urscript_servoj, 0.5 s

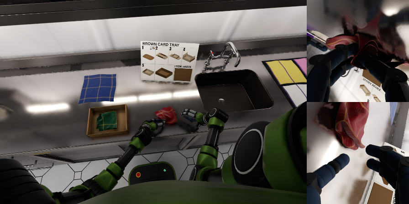R joints 34 -10 97 20 -85 -86, 436 -272 73, 55 67 -50, 32 38 87, 24, tips 0 -21 146, 12 20 147, -12 20 146. L joints -43 -9 83 -37 -33 -41, 427 -121 37, 35 -79 -50, 71 57 -40, 0, tips 0 6 147, 12 -6 148, -12 -7 147. Torso joints 840. Base. Camera 97 -11 928, 48 -7 -88, -15 -99 0
servoj([0.6004, -0.1832, 1.6846, 0.3550, -1.4771, -1.5086]) # right
rq_move(207) # right
set_thumb([0.000, -0.021, 0.146]) # right
set_index([0.012, 0.020, 0.147]) # right
set_middle([-0.012, 0.020, 0.146]) # right
servoj([-0.7571, -0.1554, 1.4533, -0.6497, -0.5729, -0.7240]) # left
rq_move(255) # left
set_thumb([0.000, 0.006, 0.147]) # left
set_index([0.012, -0.006, 0.148]) # left
set_middle([-0.012, -0.007, 0.147]) # left
set_torso([0.840])
set_base([0.000, 0.000, 0.0000])

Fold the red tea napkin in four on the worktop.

servoj([0.6438, -0.0702, 1.5203, 0.3861, -1.5543, -1.8373]) # right
rq_move(206) # right
set_thumb([0.000, -0.022, 0.146]) # right
servoj([-0.7576, -0.1561, 1.4540, -0.6506, -0.5730, -0.7230]) # left
set_thumb([0.000, -0.006, 0.141]) # left
set_index([0.012, 0.005, 0.144]) # left
set_middle([-0.012, 0.001, 0.144]) # left
set_base([0.000, 0.000, -0.0003])
